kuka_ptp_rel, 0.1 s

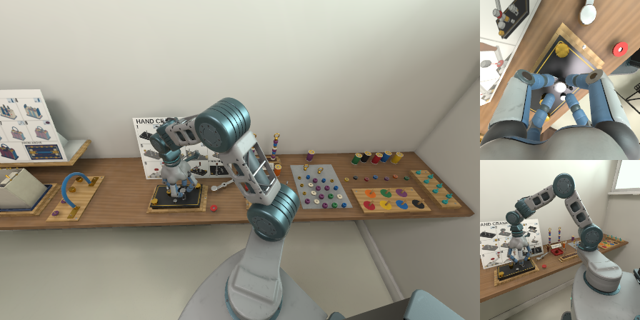R joints 62 -76 28 101 0 51 -117, 525 -50 83, 0 0 -100, -66 75 0, 36, tips 0 -28 157, 28 0 157, 0 28 157, -28 0 157. Torso joints 567. Base. Head -43 45. Camera -1 107 742, 52 -48 -71, -68 -73 0

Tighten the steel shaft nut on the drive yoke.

PTP_REL {A1 0.16, A2 0.01, A3 0.03, A4 -0.09, A5 -0.11, A6 0.05, A7 -11.89}
GRIP(36.3)
